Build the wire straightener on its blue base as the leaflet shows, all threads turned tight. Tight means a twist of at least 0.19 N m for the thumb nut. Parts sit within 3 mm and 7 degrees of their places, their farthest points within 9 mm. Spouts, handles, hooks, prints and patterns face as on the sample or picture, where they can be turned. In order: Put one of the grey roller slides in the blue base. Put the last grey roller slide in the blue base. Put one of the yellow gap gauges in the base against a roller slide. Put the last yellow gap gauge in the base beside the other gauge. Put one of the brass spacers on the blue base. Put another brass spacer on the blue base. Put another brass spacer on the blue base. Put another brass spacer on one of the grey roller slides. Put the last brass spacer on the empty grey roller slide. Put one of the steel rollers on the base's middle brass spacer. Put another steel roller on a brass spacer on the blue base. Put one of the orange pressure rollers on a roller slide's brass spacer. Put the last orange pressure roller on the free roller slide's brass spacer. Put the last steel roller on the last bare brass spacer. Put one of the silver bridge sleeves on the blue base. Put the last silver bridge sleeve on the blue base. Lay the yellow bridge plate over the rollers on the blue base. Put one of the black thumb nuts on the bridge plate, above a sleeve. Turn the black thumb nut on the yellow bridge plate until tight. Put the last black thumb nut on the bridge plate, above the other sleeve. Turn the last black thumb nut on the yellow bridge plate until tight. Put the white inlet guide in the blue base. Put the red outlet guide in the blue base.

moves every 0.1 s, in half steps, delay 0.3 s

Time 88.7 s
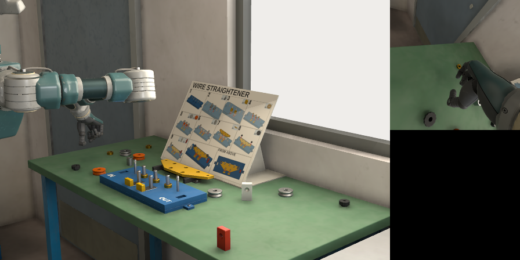C513 R402631761499600500531500595020t517523606i517571608m506543574r490540566l479539559e457566683

R506496511t500499500i500501499
R521492523500502500500
R545492545500504500500
R564496563500506500500e497496505
R575500576500508498500e493496513
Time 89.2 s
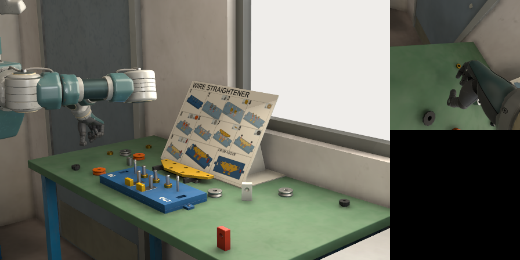C513 R403631761499600500531500595020t517522606i517572608m506543574r490540566l479539559e457566683

R578502581500508498500e490498518
R578504581500508498500e487502524
R579506579500508500500e480506533
R579510579500508500500e475514538
R578510581502508498500e470516543
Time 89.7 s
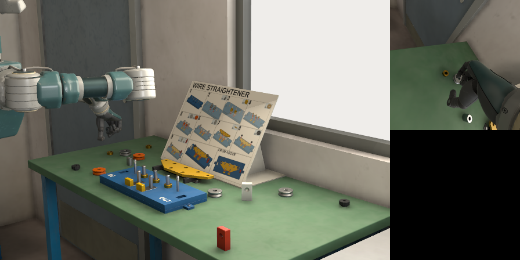C513 R417630774500600500535500594021t517522606i517572607m506543574r490540566l479539559e456564685

R579516579502508498500e465522546
R577518579500508498500e453526553
R574526574500508498500e444534559
R563538567500506498500e431542562
R540550542e444544547
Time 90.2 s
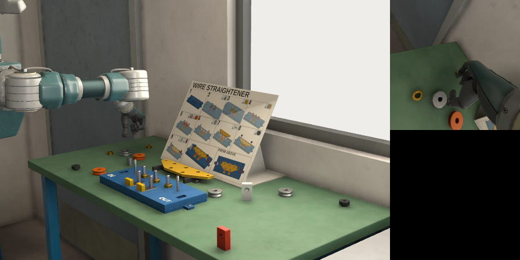C513 R440633796499600500542500591021t517522606i517572607m506543574r490540566l479539559e449567694

R515550518
R500538500
R497520497
hold
hold
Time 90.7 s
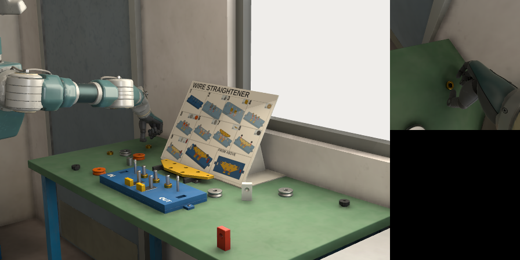C513 R454642810500600499546501589021t517522606i517572607m506543574r490540566l479539559e437576706

hold
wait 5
R497498497
hold
R498498498
hold
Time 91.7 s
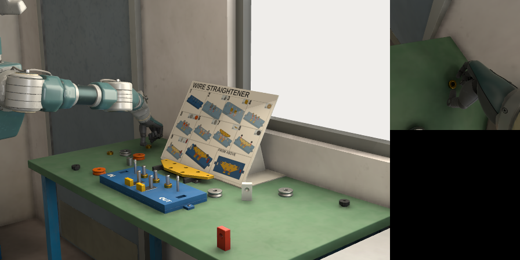C513 R453645809500600500546500589021t517522606i517572607m506543574r490540566l479539559e436577706

hold
R496508499
R498518500t500503500i500498500
R498522500t501505500i501495500
R498516500
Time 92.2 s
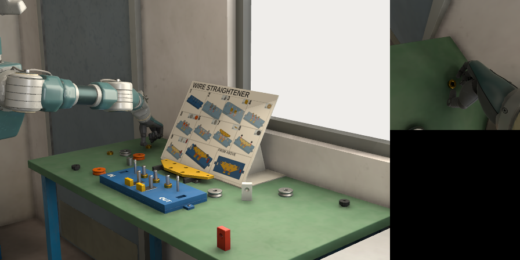C513 R454645809500600500546500589021t517522606i517572607m506543574r490540566l479539559e436577706

R496508499i500495500
Ri500496501
Rt500501500i500496501
Rt500502500i501496501
Rt500504500
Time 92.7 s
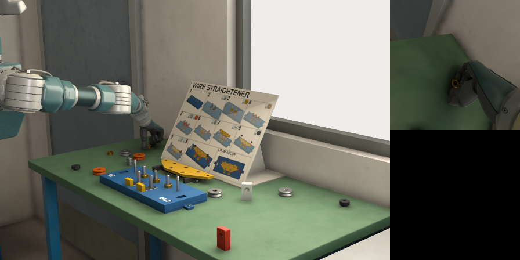C513 R454649810500600500546500589014t517526606i517567607m506543574r490540566l479539559e435580707

Rt500501499i500498499
Rt500503498i500496498m500500498r500501498l500500498
Rt501506497i501494497m500500497r500500497
Rm500500497r500500497l501500497
R497490497i501494498m500500497r500500497
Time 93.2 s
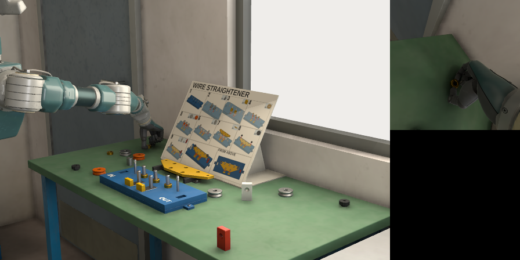C513 R454648810500600500546500589010t517528607i518564608m506543574r490540566l479539559e435580707

R497474497t500503499i501496499m500500497r500500497l501501498
R499448487500506500500t499502500i500496499m500500497r500500497l500500498
R499424467500512500500m500500497l500500498
R500422434500520500500t500502499m500500497r500501498l500501498e568436441
R498444405500530500500t500503498i501494498
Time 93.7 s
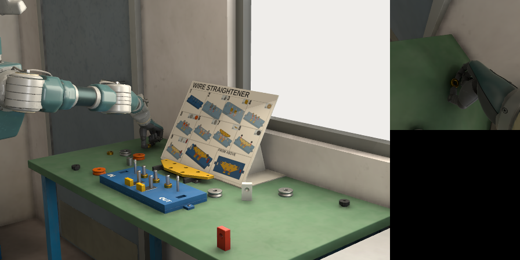C513 R454647810500600500545500589009t518529606i518564608m506543570r490540561l479539556e435579707

R499470385500538500500t500504498i501494497m500501498r499501498l500501498
R500484381500540500500i501493497m500501498
R500486379498540500500t500505498m500501498r500501498l500501498
R498488379498540500500t500506497i501492496m500501498
R498490379498540500500r500501499e534484432
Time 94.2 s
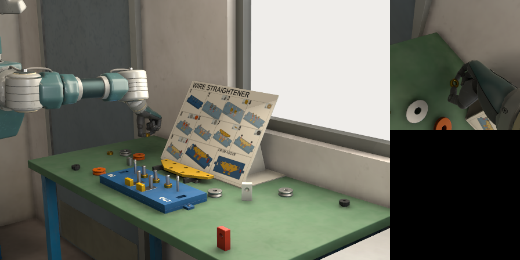C513 R454633795500600500560499580009t518529606i518563608m506543566r490541559l479541553e451566692

R500490379498540502500r499501499e529484433
R500490379498540502500e525490432
R500490379498540502500
R498490379498540500500
R498492379498542500500
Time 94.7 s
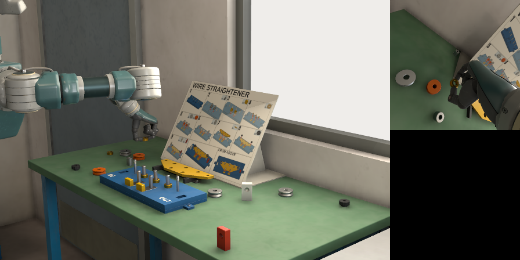C513 R454630765501600501583499555010t518529606i518563608m506545563r490542556l478542551e461562672

R498494379498542500500
R500496379498540502500
R500496379498540502500e506494426
R498498379496540501500e504492425
R498498379496542499500e501498422
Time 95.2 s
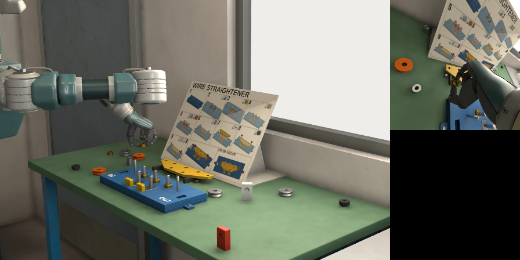C513 R454628735500600501597499523010t518530606i518563608m506545563r490542556l478542551e466562654

R498500379498540500500e495506413
R500502381498540500500e491504410
R498502387498538502500
R498508407498532502500
R497518438498522500500
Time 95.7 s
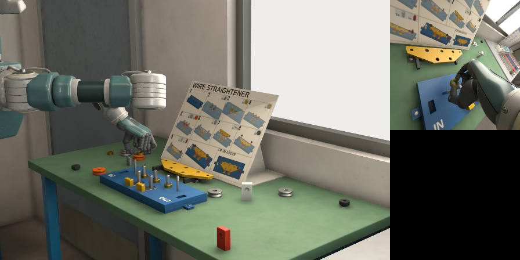C513 R454627702500600501599500485010t518530606i518563608m506545563r490542556l478542551e466562634

R499522467498512500500t500503498i501494497r500501500
R499516487t500501499i501496498
R498508498m500499502r500500501l500499501
Rr500499502
Rm500499502l501499502
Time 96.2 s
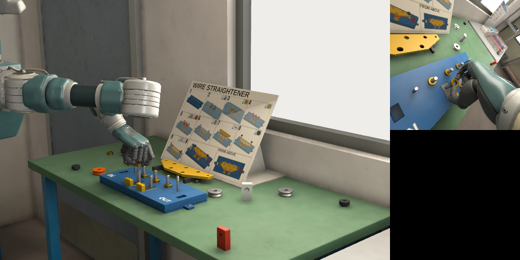C513 R454630682500600500593500463010t518530606i518563608m506545563r490543556l478542551e463564619

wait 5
R498498502
hold
hold
R496500501
hold
hold
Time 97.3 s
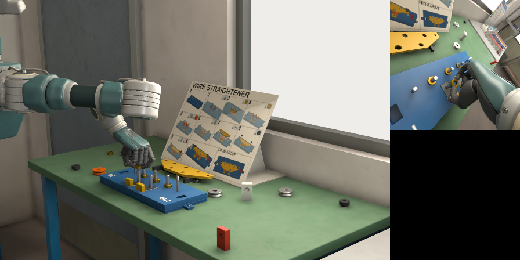C513 R454631682500600500593500462009t518529606i518564608m506544565r490542558l479541553e463564619

R498502500
R497508497502498498500
R497512497
R497514497
R498522500
R498532502
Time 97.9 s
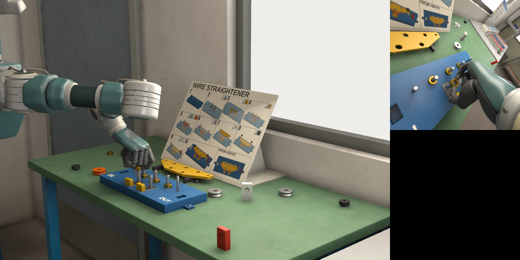C513 R454632682500600500593500463009t518529606i518564608m506544565r490542558l479541553e463565618

R498538502
R498538500
R498526500
R498514500i500497499m500500501
Rt500501500i500499500m500500501
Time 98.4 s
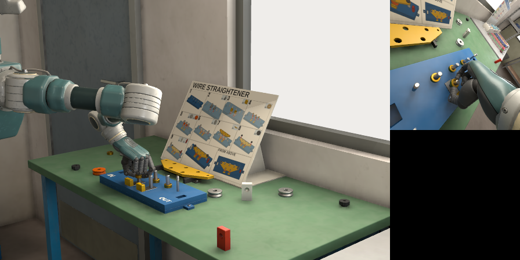C513 R454640681500600501593500463009t518529606i518564608m506544565r490542558l479541553e463567619

R496502501t500499500i500501500m500500499
Rt500498500i500501500m500500499
R498502500t500498500i500502500
Rt500497500i500502500
R498500500t499494500i499507500m500500502r500500501l500500501
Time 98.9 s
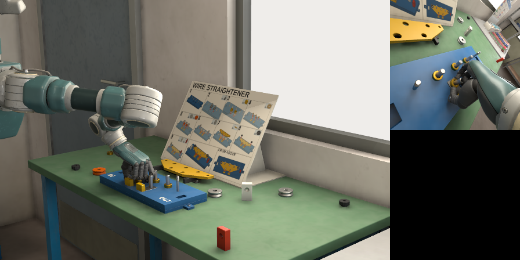C513 R454643681500600501593500463011t518529607i518565608m506544565r490542558l479541553e463569620

Rt499494500i499508500m500499505r500498503
Rt499495500i499507500m500500506r500497504l500499502
R498496500m500500506r500498504
R498482500t499500500m500500505r500500505l501499505
R498458502t500504499i500497499m500500502r500501503e500476492
R494426507t501507499i501493499m500500497r500501499l501500500
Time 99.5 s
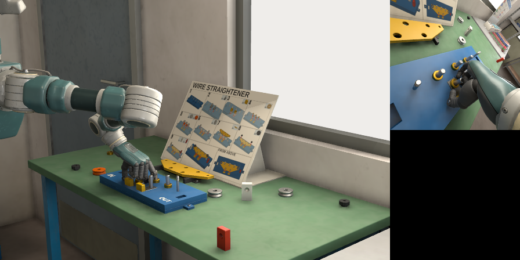C513 R454643681500600501593500463021t517521606i517572607m506543569r490540561l478540554e463569620

R489410522500496500500t501500500i500499500m500500501r500500501l500500501
R477430556498486500500t500498501i500502501
R466462589498476500500r500500502
R459488612498472500500
R456496615500470500500e508482619
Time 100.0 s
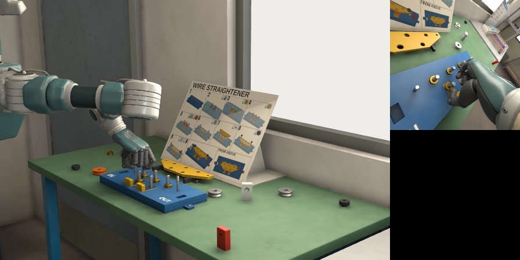C513 R454630683500600501593500464016t517525606i517569606m506543572r490540564l479539557e463564620

R456500613500470500500e501470617
R457498611500470500500e492472611
R457500611500472500500e485492603
R457500611502472500500e482500592
R459500612502470500500e477500587
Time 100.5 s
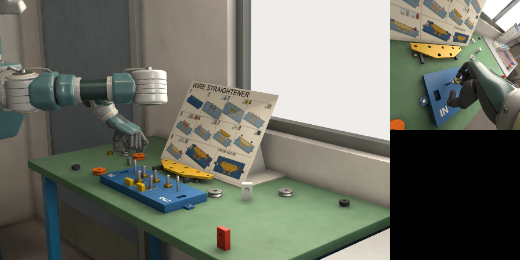C513 R446625706500600500599500484021t517522607i517572607m506543574r490540566l478539559e466559648

R458498614502470500500e471498586
R456498613500470500500e467498583
R456500613500470500500e464498578
R459498612502470500500
R459498612502472500500
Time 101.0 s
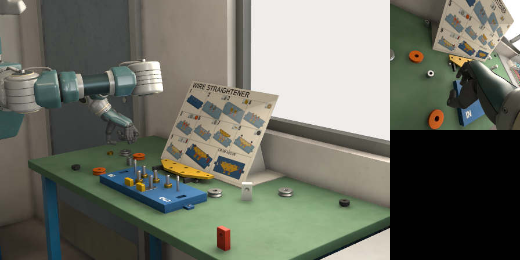C513 R435625737500600500599500512021t517522607i517572607m506543574r490540566l478539559e461558673

R459500612502472500500
R456502613502470500500
R459506612502470500500
R463518602502474498500
R474554572502482498500
